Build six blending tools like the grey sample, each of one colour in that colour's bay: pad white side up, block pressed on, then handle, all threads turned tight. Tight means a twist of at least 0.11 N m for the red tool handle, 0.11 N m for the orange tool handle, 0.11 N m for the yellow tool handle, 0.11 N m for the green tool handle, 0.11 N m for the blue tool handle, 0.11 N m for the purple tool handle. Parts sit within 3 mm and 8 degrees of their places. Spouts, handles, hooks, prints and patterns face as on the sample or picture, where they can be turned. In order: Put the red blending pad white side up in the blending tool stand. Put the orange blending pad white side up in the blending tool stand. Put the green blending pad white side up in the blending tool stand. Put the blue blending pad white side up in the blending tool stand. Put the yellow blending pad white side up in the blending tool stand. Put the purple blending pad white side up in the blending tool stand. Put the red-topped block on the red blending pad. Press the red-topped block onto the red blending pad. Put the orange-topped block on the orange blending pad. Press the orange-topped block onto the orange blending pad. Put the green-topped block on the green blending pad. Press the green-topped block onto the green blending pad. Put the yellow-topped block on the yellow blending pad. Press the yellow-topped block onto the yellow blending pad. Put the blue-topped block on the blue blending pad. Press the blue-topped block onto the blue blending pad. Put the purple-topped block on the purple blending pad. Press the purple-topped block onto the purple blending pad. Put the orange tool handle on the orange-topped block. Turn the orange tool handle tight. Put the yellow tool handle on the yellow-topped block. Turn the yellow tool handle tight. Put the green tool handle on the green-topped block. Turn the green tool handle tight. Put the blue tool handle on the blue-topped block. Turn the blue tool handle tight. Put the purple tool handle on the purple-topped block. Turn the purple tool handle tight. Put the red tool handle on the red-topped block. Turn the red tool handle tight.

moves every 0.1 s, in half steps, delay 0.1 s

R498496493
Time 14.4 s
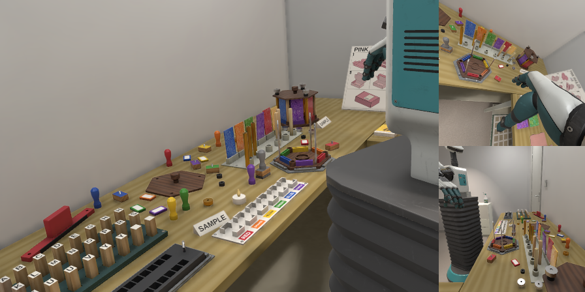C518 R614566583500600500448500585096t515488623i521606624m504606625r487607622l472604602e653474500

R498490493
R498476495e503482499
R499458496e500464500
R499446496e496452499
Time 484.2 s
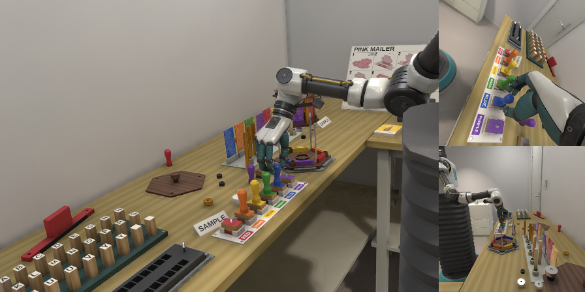C518 R527612542500600501429501429033t515523624i524571626m506570626r490540566l478539559e601559508

hold
hold
hold
R501496498t500502500i500497500m500497500
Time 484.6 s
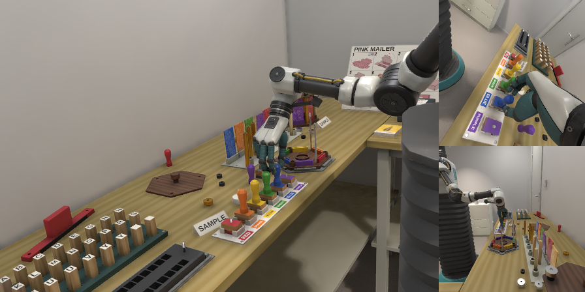C518 R527612541500600500435500424033t515523624i524571626m506570626r490540566l478539559e598558508

Rt500505500i500494500m500494500
R501496496500502500500i500494500
R501496496500504500500t500504500i500494500m500494500
R501496498500506500500t500504500i500494500m500494500
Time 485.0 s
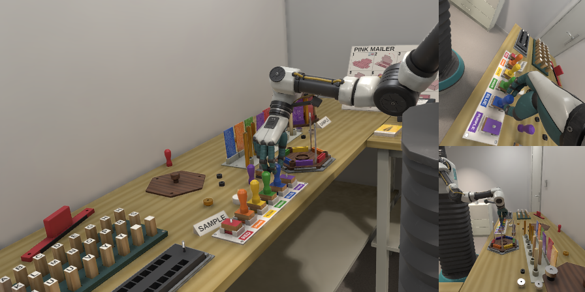C518 R527612541500600500435500424023t515527624i524565626m506565626r490540566l478539559e598558508

R503496499502528501500t500504500i500494500m500494500
R503498499502556501500t500499500m500494499
R503500497500576500500t501504499i499497499m500497499
R501502496500582500500t502515496i499493497m500494497r500500498l501500498
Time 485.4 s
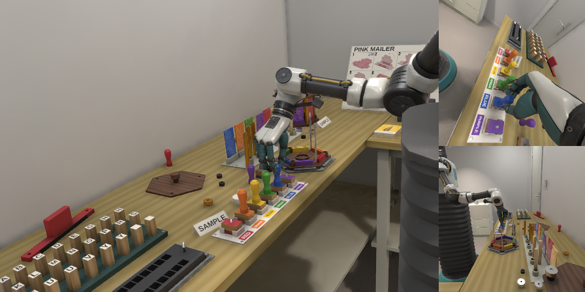C518 R527611542500600500421501439017t514527625i524560626m506560626r490540566l478539559e605560508

R501504496500582500500t504525492i498490496m499491495r500500497
R501504496500582500500t504527490i498488495m499489494l501501497
R501504498500582500500i497487495m499488494r500500497
R501504498500582500500r500500497l501500498
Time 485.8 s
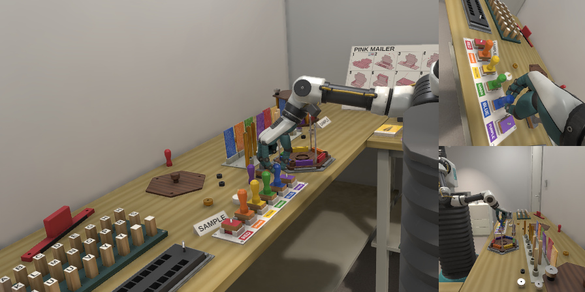C518 R527612541500600499400500501014t514530624i524560625m506559625r490540563l479539557e618567499

R501504496500582500500t505525491l500500498
R501504496501582498500r500500497l500500498
R499506497501582498500
R499506497501584498500r499501497l500501498
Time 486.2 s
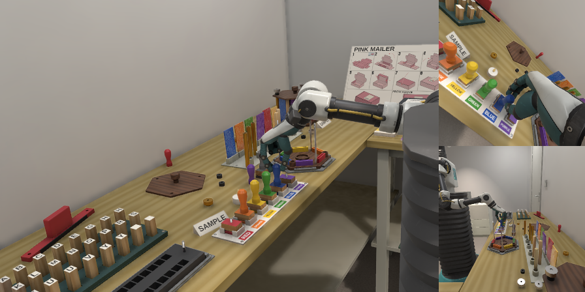C518 R527612541499600499417500556014t514530624i524560625m506559625r491540560l479540554e615574486

R501506496501584498500
R499508496501584498500
R499508496501582498500r500501498l500501498
R499506496499580497500
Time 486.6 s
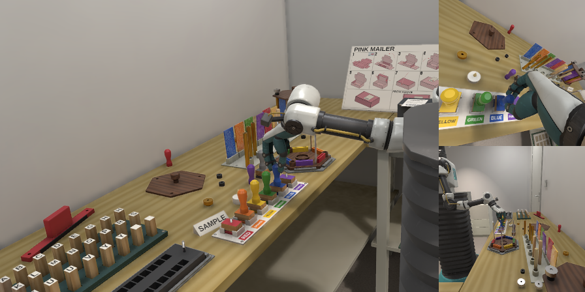C518 R527612542499600500463500593014t514530624i524560625m506559625r490541557l478541552e603576476

R499506497499578497500
R499506497499578497500
R499506496499578497500
R499506496499578497500
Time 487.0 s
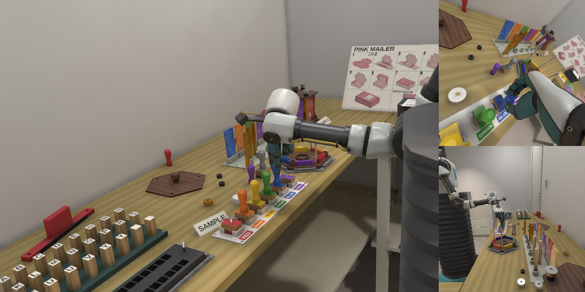C518 R527612542498600500518500598014t514530624i524560625m506559625r490542556l478542551e589573474

R498506495499578497500
R499506496499576497500
R499506496499578497500
R499504496499578497500t509525491m500486494r500501500
